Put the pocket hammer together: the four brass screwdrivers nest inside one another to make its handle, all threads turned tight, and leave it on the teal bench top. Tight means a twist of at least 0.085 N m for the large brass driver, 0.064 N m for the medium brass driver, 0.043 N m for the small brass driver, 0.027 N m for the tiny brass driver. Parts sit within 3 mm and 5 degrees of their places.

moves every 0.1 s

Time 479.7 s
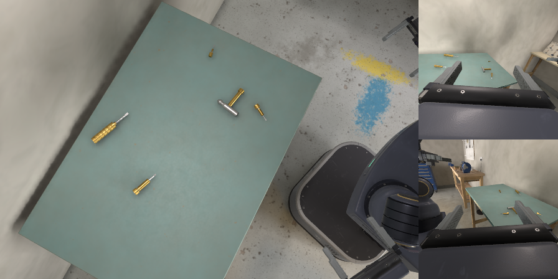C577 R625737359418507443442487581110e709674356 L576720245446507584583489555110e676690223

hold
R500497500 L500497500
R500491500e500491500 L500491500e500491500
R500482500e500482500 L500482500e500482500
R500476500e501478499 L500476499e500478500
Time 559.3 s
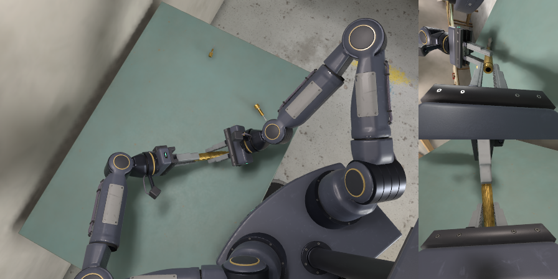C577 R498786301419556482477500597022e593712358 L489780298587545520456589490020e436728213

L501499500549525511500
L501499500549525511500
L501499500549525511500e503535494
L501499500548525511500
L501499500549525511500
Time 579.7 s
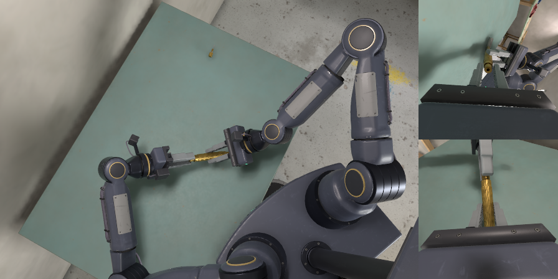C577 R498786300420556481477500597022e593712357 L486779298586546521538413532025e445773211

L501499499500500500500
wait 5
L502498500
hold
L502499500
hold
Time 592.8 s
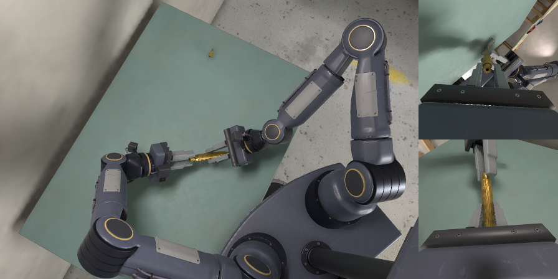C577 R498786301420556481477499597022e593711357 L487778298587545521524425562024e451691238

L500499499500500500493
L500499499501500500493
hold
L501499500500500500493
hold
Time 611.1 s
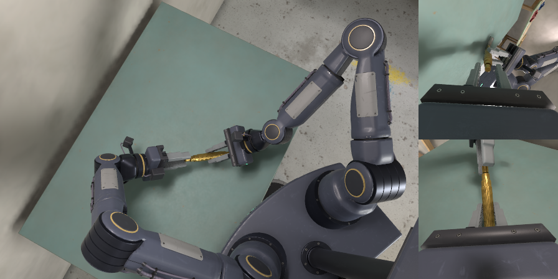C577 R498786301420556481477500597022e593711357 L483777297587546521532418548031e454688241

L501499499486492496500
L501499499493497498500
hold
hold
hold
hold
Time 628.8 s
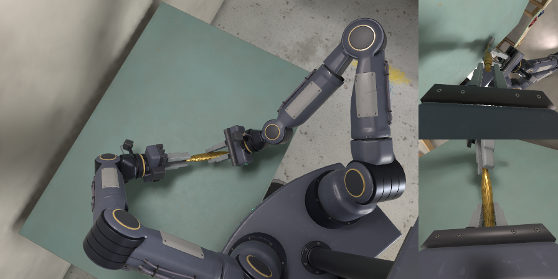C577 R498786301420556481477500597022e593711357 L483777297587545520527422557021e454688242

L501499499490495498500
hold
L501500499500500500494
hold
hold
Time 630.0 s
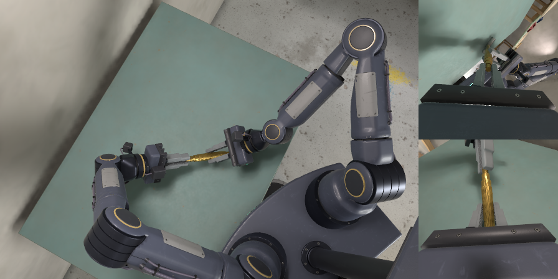C577 R498786301419556481477499597022e593711357 L483777297587545520525424560012e455688243

hold
hold
L501499500520511505500e493505493
L501499500540521509500
L501500499548524511500
L501500499548525511500
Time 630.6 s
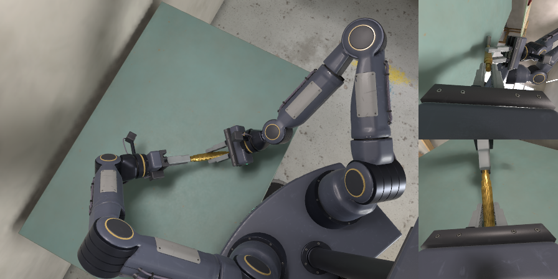C577 R498786301420556481477499597022e593711357 L483777297587545520544411512012e451690238

L501499499548525511500
L501499499549526511500
L501499499548525511500e488514483
L501499499548525511500
L501500499549525511500
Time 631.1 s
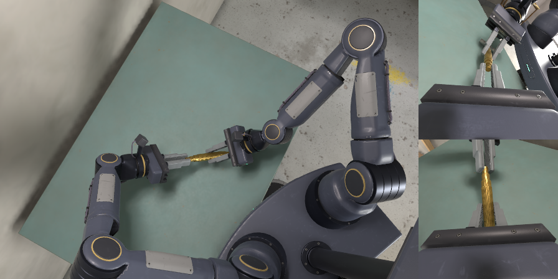C577 R498786300420556481477499597022e593711357 L483777297587546520539461417012e446696230

L501499499549525511500
L501499500548525511500
L501499500548525511500e490521485
L501500500548525511500
L501500499548525511500
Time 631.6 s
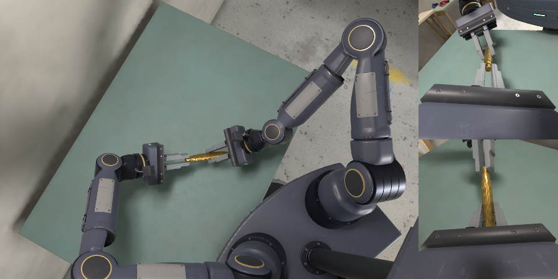C577 R498786301420556481477499597022e593711357 L483777297587545520494549413012e441705221

L501499499549525511500
L501499499549525511500
L501499500548525511500e493527486
L501499500548525511500
L501499500548525511500
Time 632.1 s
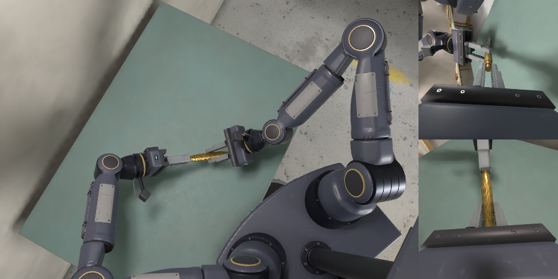C577 R498786301419556481477500597022e593711357 L483777297587545520455589495012e437718214

L501499500549525511500
L501499500548525511500e497533489
L501499499549525511500
L501499499549525511500
L501499500548525511500
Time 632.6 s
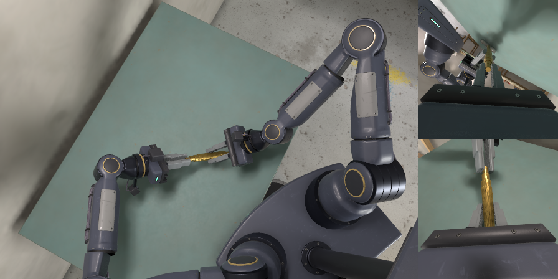C577 R498786300419556481477499597022e593711357 L483777297587545520460541582012e436734208

L501499500548525511500
L501499500548524511500
L501499499547524510500e505534498
L501499499548525511500
L501499500549525511500
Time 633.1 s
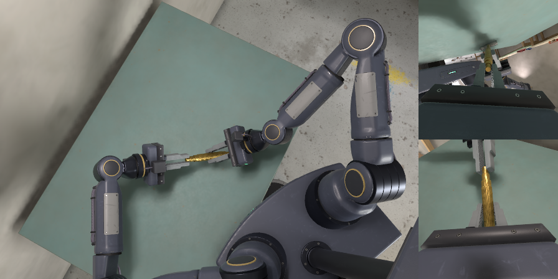C577 R498786300419556481477499597022e593711357 L483777297587545520504453588012e438751207

L501499500548525511500
L501499499548525511500e508528505
L501499499545523510510
L501499500528514507508
L501499500510505503500
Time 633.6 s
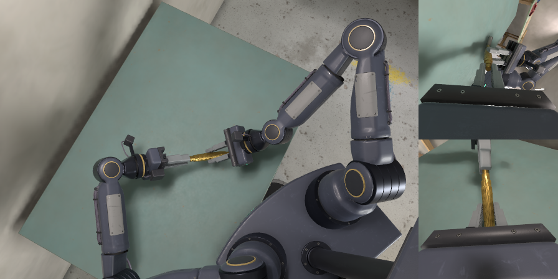C577 R498786301420556481477499597022e593711357 L483777297587545520538413532012e441763208

hold
hold
hold
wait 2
L497497498500500500540
L492494497500500500540
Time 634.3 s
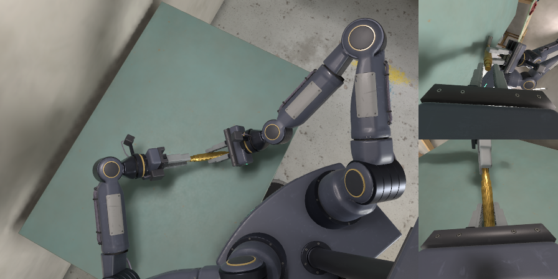C577 R498786300420556481477499597022e593711357 L483777297587545520538413530020e441763208

L484489496500500500540
L477484494500500500540e497492500
R501500499500500499500 L471477492
R500503499501500497500 L469471491
R498507499502500493500 L472470492
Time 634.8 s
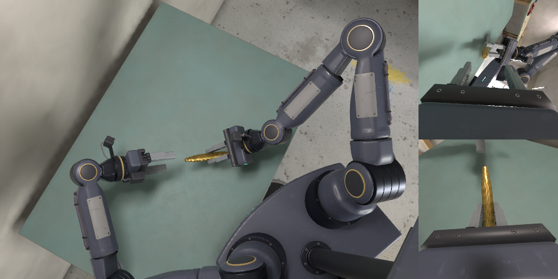C577 R498787300421558482477499597022e591709356 L469767293587545520538413530070e439756207

R497510498502500490500 L478474494
R497512498503500488500 L486482496
R498514498503500487500 L492488497
R499514499503500486500 L497494499
R499513499503500487500
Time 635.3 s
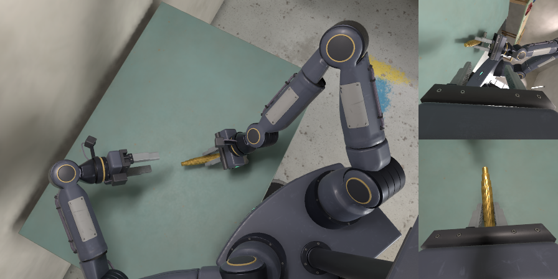C577 R496795300437576485477500597022e572692345 L462758291587545520538413530070e437750208

R500512500503500488500
R501510500503500489500
R501507500502500492500
R501503500502500495523
hold
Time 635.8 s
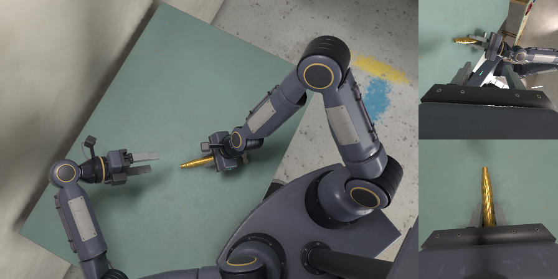C577 R496800300452587489477499597022e558682328 L462758291587545520538413530070e437750208

hold
hold
hold
hold
hold
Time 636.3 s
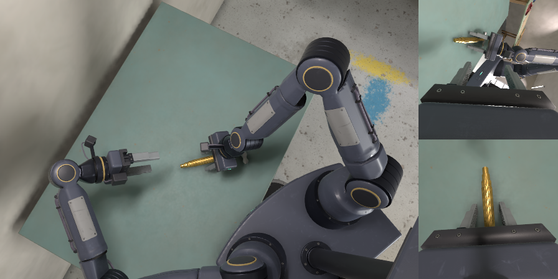C577 R496800300452587489477499597045e558682328 L462758291587545520538413530070e437750208

hold
R502496500500500500535
R503491500
R505483500
R507476501
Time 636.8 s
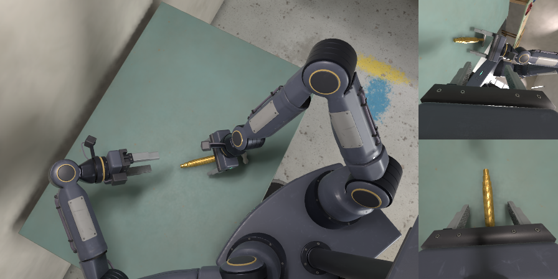C577 R497795300452587489477499597080e560677325 L462758291587545520538413530070e437750208

R509468502
R512462502
R513459502
R514461502
R512466502
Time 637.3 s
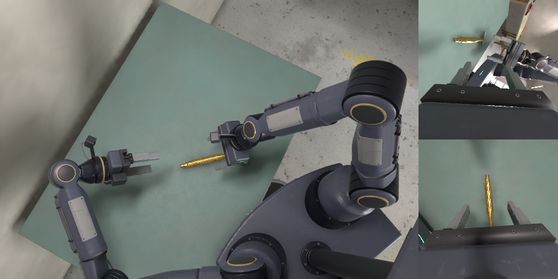C577 R503775301452587489477499597080e572659305 L462758291587545520538413530070e437750208

R511474502
R508481502
R505488501
hold
R501498500
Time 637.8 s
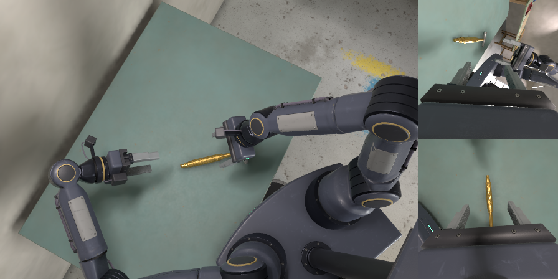C577 R505768302452587489477499597080e579654296 L462758291587545520538413530070e437750208

hold
hold
hold
hold
hold
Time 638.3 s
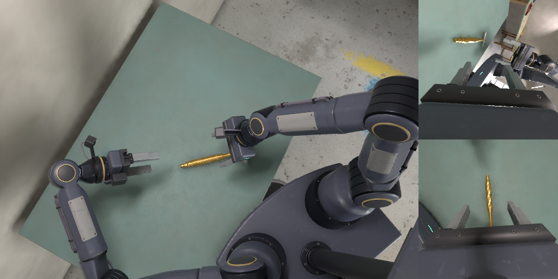C577 R505768302452587489477499597080e579654296 L462758291587545520538413530070e437750208

hold
hold
hold
hold
hold
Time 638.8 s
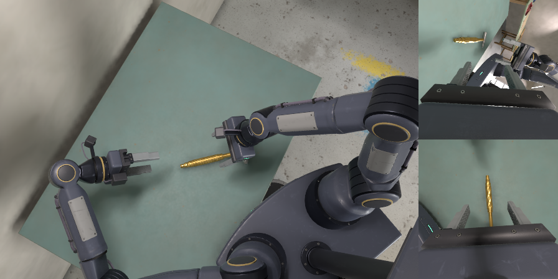C577 R505768302452587489477499597080e579654296 L462758291587545520538413530070e437750208

done
